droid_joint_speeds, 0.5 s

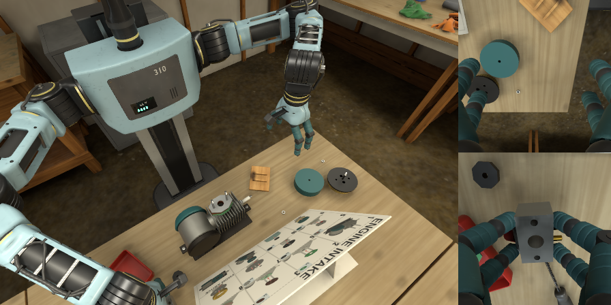R joints 97 37 -113 74 101 -74 34, 566 -239 78, 0 0 -100, 100 -1 0, 28, tips 19 -22 130, 19 22 130, -19 24 131, -19 -24 131. L joints 112 68 -100 118 102 -95 50, 410 266 217, -1 0 -100, -100 0 1, 102, tips 19 59 131, 19 -60 131, -19 -59 131, -19 59 131. Torso joints 653. Base. Camera 706 -87 723, -54 28 -79, 54 84 -7

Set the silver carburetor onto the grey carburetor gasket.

[0.20, 0.02, 0.10, 0.25, 0.04, -0.21, 0.23, 0.88, 0.000, 0.000, 0.000, 0.000, 0.000, 0.000, 0.000, 0.000, 0.000, 0.000, 0.000, 0.000, 0.00, 0.00, 0.00, 0.00, 0.00, 0.00, 0.00, 0.09, 0.000, 0.000, 0.000, 0.000, 0.000, 0.000, 0.000, 0.000, 0.000, 0.000, 0.000, 0.000, 0.000, 0.000, 0.000, 0.000]
